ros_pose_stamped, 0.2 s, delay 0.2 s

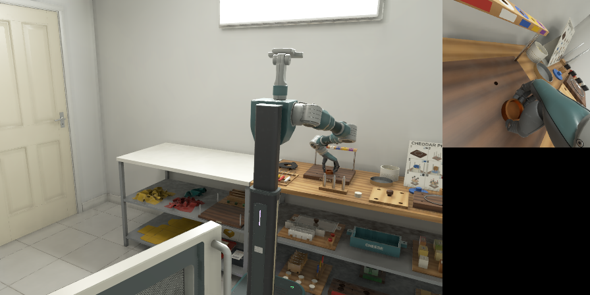R 620 -170 849, 0 0 -100, 50 -86 0, 45, tips 15 16 124, 21 75 125, 4 76 125, -12 69 122, -28 71 109. Base. Camera -1619 -612 1523, 84 48 -23, 50 -87 1
pose: {position: {x: 0.6199, y: -0.1704, z: 0.8491}, orientation: {x: -0.965, y: -0.261, z: 0.002, w: 0.000}}
gripper: {position: 0.0446}
thumb: {thumb_x: 0.0149, thumb_y: 0.0160, thumb_z: 0.1242}
index: {index_x: 0.0210, index_y: 0.0755, index_z: 0.1254}
middle: {middle_x: 0.0035, middle_y: 0.0758, middle_z: 0.1253}
ring: {ring_x: -0.0123, ring_y: 0.0691, ring_z: 0.1216}
little: {little_x: -0.0278, little_y: 0.0707, little_z: 0.1092}
base: {forward: 0.0000, left: 0.0000, turn_left: 0.000}

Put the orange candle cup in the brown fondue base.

pose: {position: {x: 0.6207, y: -0.1700, z: 0.8464}, orientation: {x: -0.965, y: -0.261, z: 0.001, w: 0.001}}
gripper: {position: 0.0297}
thumb: {thumb_x: 0.0138, thumb_y: 0.0249, thumb_z: 0.1231}
index: {index_x: 0.0210, index_y: 0.0703, index_z: 0.1244}
middle: {middle_x: 0.0045, middle_y: 0.0718, middle_z: 0.1243}
ring: {ring_x: -0.0123, ring_y: 0.0690, ring_z: 0.1217}
little: {little_x: -0.0277, little_y: 0.0705, little_z: 0.1091}
